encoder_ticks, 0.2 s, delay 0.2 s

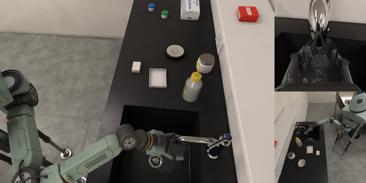R joints 110 84 -81 101 -123 52 -145, 644 -561 19, 66 -49 -58, -60 -80 0, 68. Torso joints 618. Camera 389 -674 796, 31 47 -82, 80 -60 -5
3295,3001,1123,3200,646,2637,402,68,618

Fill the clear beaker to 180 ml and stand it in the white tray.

3295,3002,1124,3200,647,2638,402,61,618
